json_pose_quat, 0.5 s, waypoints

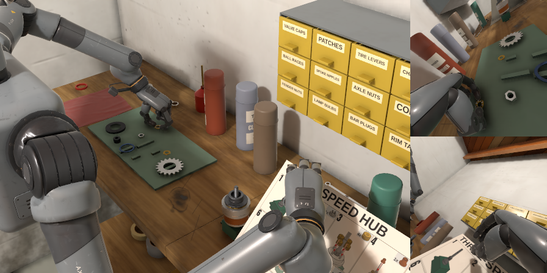R 472 -359 1131, 62 55 -56, 40 39 83, 12, tips 17 32 124, 25 61 124, 6 61 124, -14 61 121. L 562 320 907, 1 0 -100, -53 85 -1, 7, tips 17 -29 107, 25 -61 109, 6 -44 69, -13 -40 61. Base. Camera -139 -918 1780, 48 69 -54, 80 -60 -5
{"right": {"position": [0.472, -0.359, 1.131], "rotation": [0.196, 0.351, 0.810, 0.427], "gripper": 0.012, "thumb": [0.017, 0.032, 0.124], "index": [0.025, 0.061, 0.124], "middle": [0.006, 0.061, 0.124], "ring": [-0.014, 0.061, 0.121]}, "left": {"position": [0.562, 0.320, 0.907], "rotation": [0.004, -0.277, 0.961, -0.003], "gripper": 0.007, "thumb": [0.017, -0.029, 0.107], "index": [0.025, -0.061, 0.109], "middle": [0.006, -0.044, 0.069], "ring": [-0.013, -0.040, 0.061]}, "base": [0.000, 0.000, 0.000]}

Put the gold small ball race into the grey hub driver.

{"right": {"thumb": [0.017, 0.032, 0.123], "index": [0.025, 0.061, 0.125], "middle": [0.006, 0.061, 0.125]}, "left": {"position": [0.561, 0.318, 0.941], "gripper": 0.000, "thumb": [0.017, -0.031, 0.107], "index": [0.025, -0.057, 0.108], "middle": [0.006, -0.044, 0.068], "ring": [-0.013, -0.041, 0.059]}}
